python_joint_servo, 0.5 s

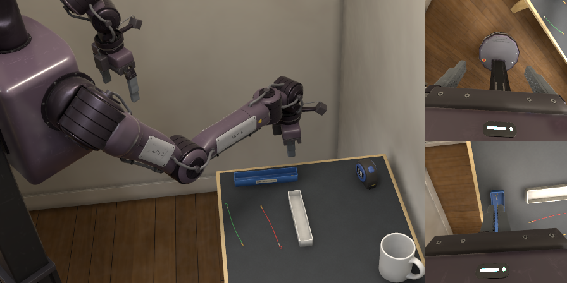R joints 34 0 -1 56 -2 -88 42, 626 -219 903, 3 -1 -100, -63 -78 -1, 6. L joints 138 24 -114 135 -57 29 -160, 307 61 1172, 0 0 -100, 0 -100 0, 110. Torso joints 871. Camera -349 -1135 2134, 46 59 -66, 73 -67 -10
right.servo_j([0.600, 0.002, -0.024, 0.969, -0.027, -1.535, 0.730])
right.gripper.move(0.006)
left.servo_j([2.402, 0.418, -1.984, 2.358, -1.001, 0.498, -2.786])
left.gripper.move(0.110)
torso.move(0.871)

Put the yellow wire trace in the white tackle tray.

right.servo_j([0.607, -0.008, -0.012, 0.949, -0.013, -1.551, 0.744])
right.gripper.move(0.008)
